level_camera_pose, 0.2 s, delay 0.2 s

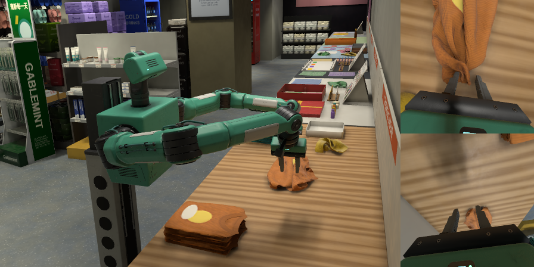R 284 547 1298, 12 93 33, -94 0 34, 40. L 409 693 1893, -14 92 -36, -94 -1 34, 40. Base. Camera 727, -1 30 95, 100 5 0
R571637575512593533406500534040 L602673723486592464406499534040 B500500500

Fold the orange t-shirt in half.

R579641590 L604664725
